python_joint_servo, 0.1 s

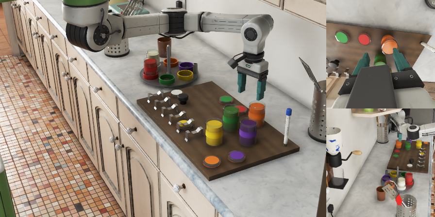R joints -24 79 82 84 -78 -97 -76, 826 -181 1032, 0 1 -100, 30 -95 -1, 69. Torso joints 489. Base. Camera -71 -1427 1824, 36 79 -49, 90 -43 -3
arm.servo_j([-0.410, 1.381, 1.427, 1.460, -1.363, -1.698, -1.326])
arm.gripper.move(0.069)
torso.move(0.489)
base.move(0.000, 0.000, 0.000)

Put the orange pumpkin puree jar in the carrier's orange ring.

arm.servo_j([-0.343, 1.384, 1.435, 1.392, -1.358, -1.671, -1.327])
